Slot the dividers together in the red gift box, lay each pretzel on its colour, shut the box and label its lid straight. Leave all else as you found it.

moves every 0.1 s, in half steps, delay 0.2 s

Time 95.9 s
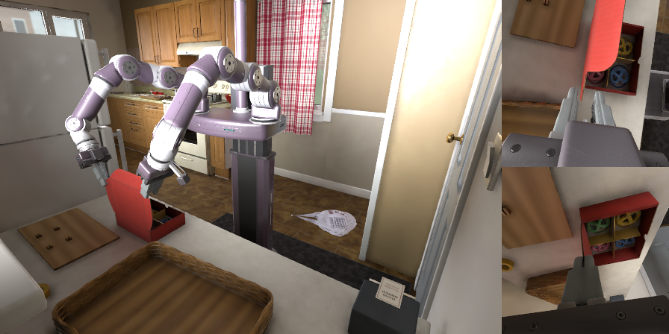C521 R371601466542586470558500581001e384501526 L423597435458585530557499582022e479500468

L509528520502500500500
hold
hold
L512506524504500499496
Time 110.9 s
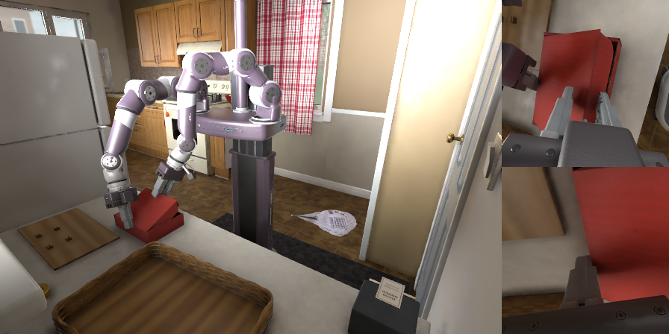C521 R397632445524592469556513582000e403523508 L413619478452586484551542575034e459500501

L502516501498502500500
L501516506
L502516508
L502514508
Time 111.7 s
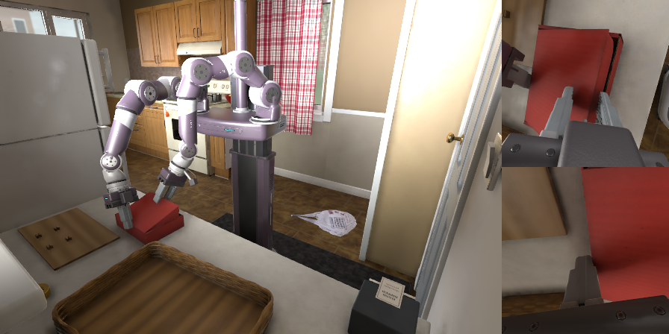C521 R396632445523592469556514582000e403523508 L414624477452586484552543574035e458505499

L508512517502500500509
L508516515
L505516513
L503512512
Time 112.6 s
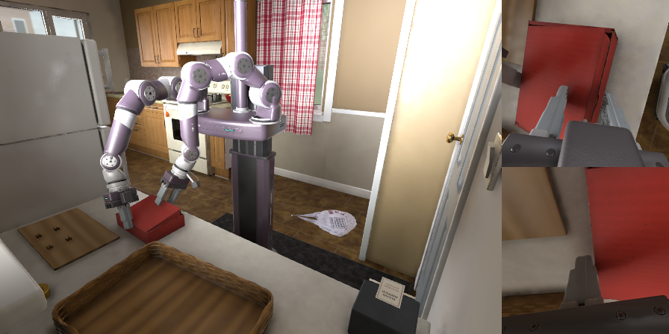C521 R396632445524592469556513582000e403523508 L416627479452586484552543574048e457508500

L502520510
L501518506
L501516506
L499510504
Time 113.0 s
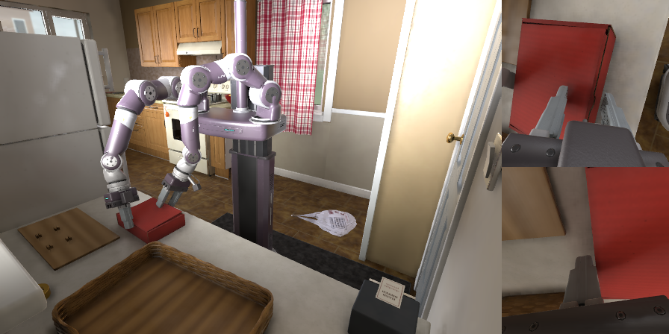C521 R397632445524592469556513582000e403523508 L417631480452586483551543574048e456511500

L499508506
hold
hold
hold
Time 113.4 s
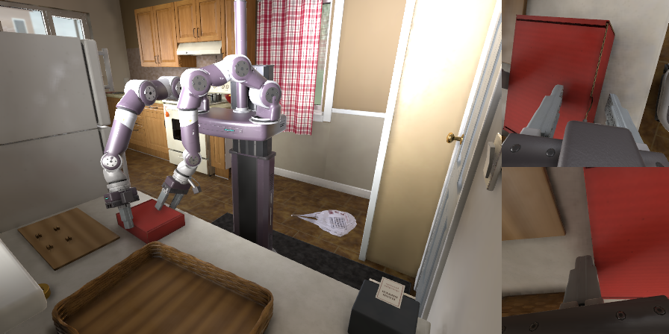C521 R397632445524592469556513582000e403523508 L417633480452586483551543574060e456514499

R506486509
R503466505500500498500
R502434508500502498500
R504410517501506496500
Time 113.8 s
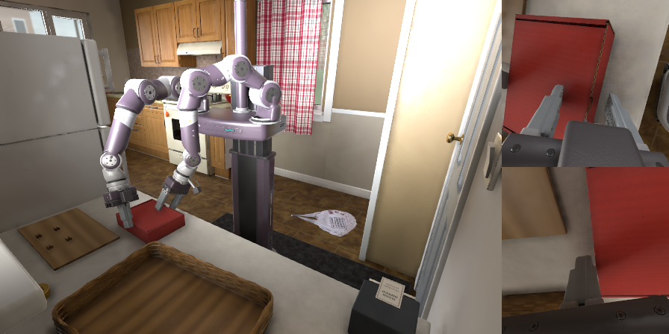C521 R396630444524592469556514582000e403522509 L417633480452586483551543574060e456514499

R512398538502504493500
R521400559507502488500
R528406571510500483500
R528416571510500483500
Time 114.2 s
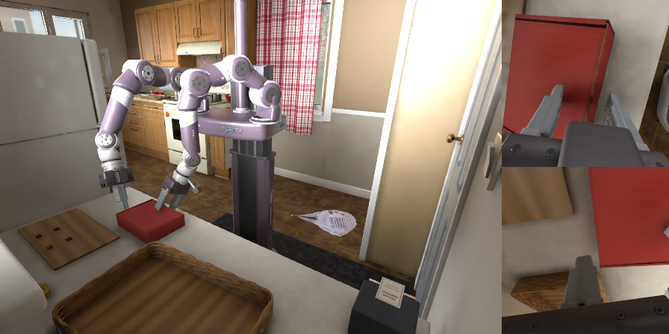C521 R395611447524592468559512580000e403506512 L416633480452586483551543574060e456514499

R525440558507500486500
R518460539505500488500
R513482519
hold
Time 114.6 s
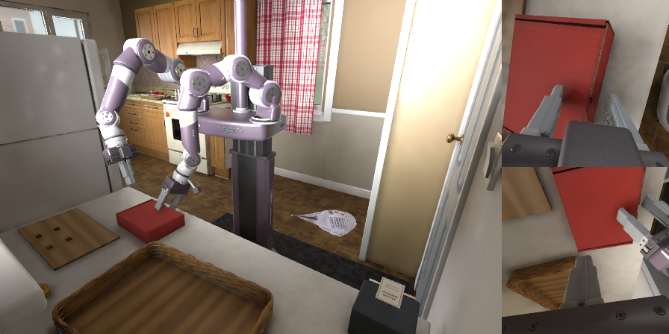C521 R398596460532591473561502580000e404488519 L416633480452586483551543574060e456514499

hold
R505500503
hold
L502498508
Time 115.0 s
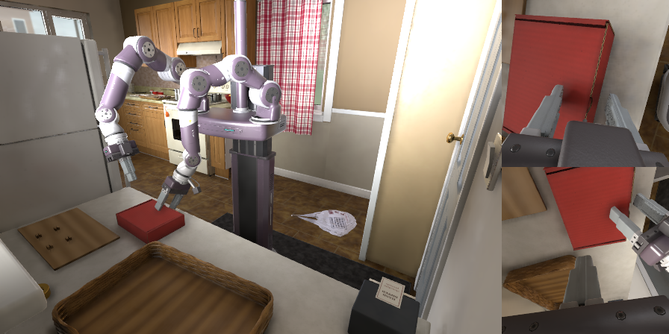C521 R399594461534591475560500580000e404486521 L416633480452586483551543574060e456514499

L502486508500500500500
L502474508498498500496
L505470513488492501500
L511472518476488504496
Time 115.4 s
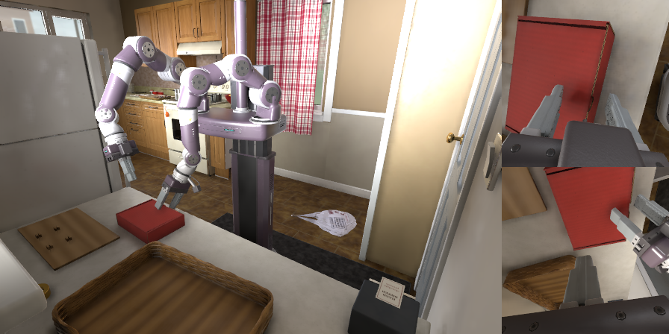C521 R399594461534591475560500580000e404486521 L417631480452586483551544574060e456512499

L511478520468486504500
L507482511466482502496
L497480497464480503500
L488474486463480501496
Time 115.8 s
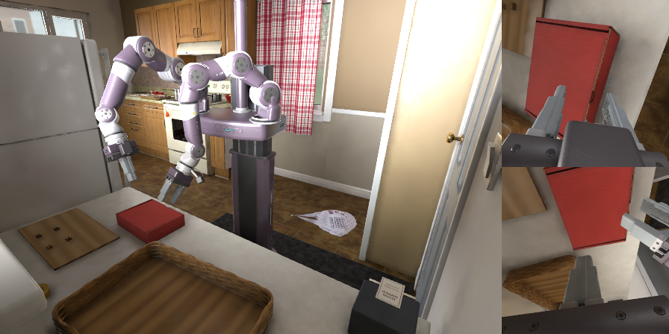C521 R399594461534591475560500580000e404486521 L418626482453580464544557569048e454509508

L485466479463480501500
L482458476464480503496
R507500502 L480448476464480503500
L480442476463480501496
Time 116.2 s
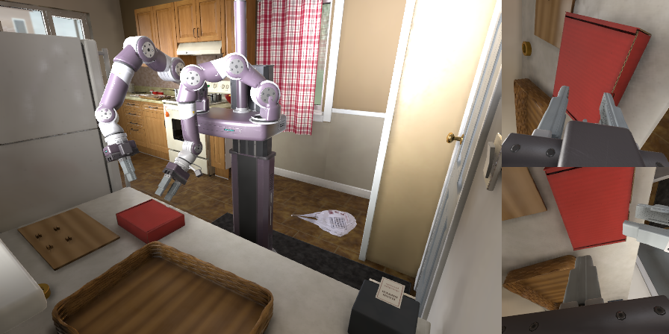C521 R399594461534591475560500580000e403487521 L416619477459567439535574557040e450510519

L480438478463480501500
L481438480467480502496
L486450485476486502500
L491466490484492500496
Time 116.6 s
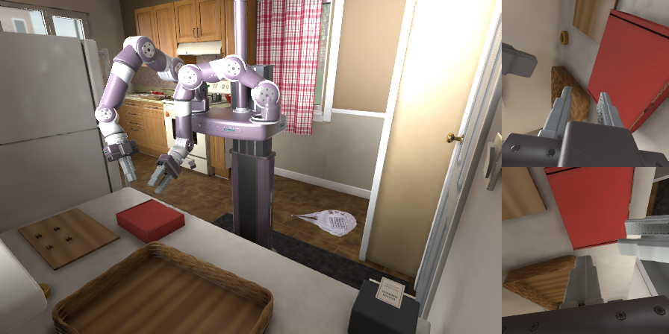C521 R399594461534591475560500580000e404487521 L411607472468548419528587541032e447510526

L497484497490496500500
L500496500496498501497
hold
hold
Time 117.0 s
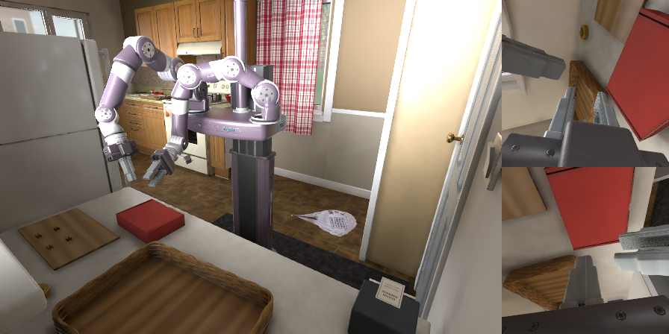C521 R399594461534591475560500580000e404487521 L409600470473539412526591533025e446510528

hold
hold
hold
R506498501 L505502505
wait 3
B501501502
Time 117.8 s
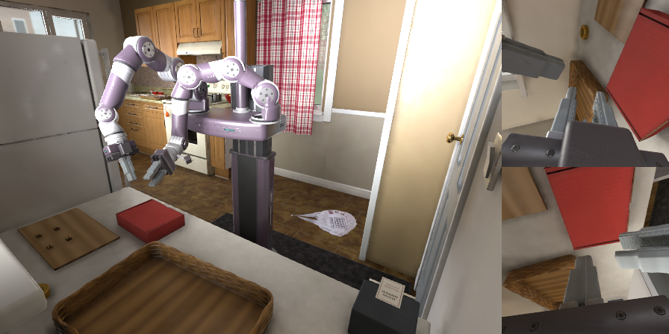C521 R399594460534591475560500580000e404486521 L409600470473539412526591533026e446510528

B502505510
B505511521
B508518532
B511523542
B512528552
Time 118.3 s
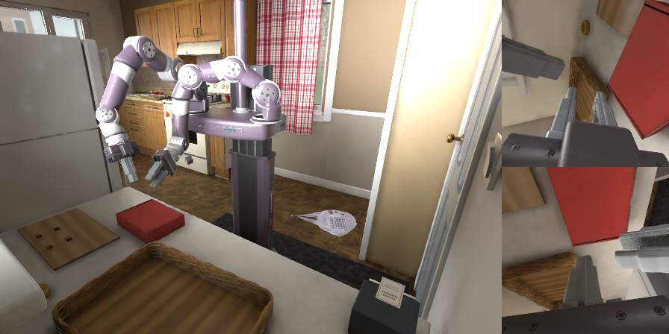C521 R403594457535590475558500581000e406487516 L412600466475539411525591533026e448510525

B514533561
L503500505 B516537568
B517540573
B517543578
